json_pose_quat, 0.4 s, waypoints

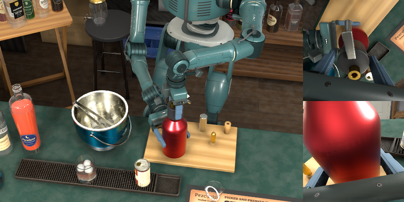R 587 110 83, 66 71 -26, 73 -68 0, 90. L 581 104 237, 0 -1 -100, 82 58 -1, 68. Base. Camera 1748 482 1467, -67 -27 -70, -36 93 -1
{"right": {"position": [0.587, 0.110, 0.083], "rotation": [0.244, -0.728, -0.317, -0.557], "gripper": 0.090}, "left": {"position": [0.581, 0.104, 0.237], "rotation": [0.000, 0.461, 0.888, -0.003], "gripper": 0.068}, "base": [0.000, 0.000, 0.000]}

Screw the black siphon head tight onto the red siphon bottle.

{"right": {"position": [0.587, 0.110, 0.084], "rotation": [0.244, -0.730, -0.316, -0.555], "gripper": 0.084}, "left": {"rotation": [0.001, 0.461, 0.887, -0.003], "gripper": 0.030}}
